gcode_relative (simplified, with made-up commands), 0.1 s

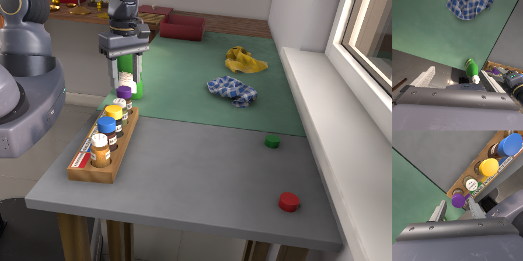R 367 -91 923, 0 -1 -100, -81 -58 0, 54. L 450 157 1111, 0 0 -100, 0 -100 0, 110. Base. Camera 415 -882 1259, 15 84 -52, 99 -13 8

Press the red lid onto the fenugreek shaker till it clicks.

T1 G91 G1 X13.6 Y-13.6 Z-1.0 A-0.8 B-0.6 C1.0 S53.8
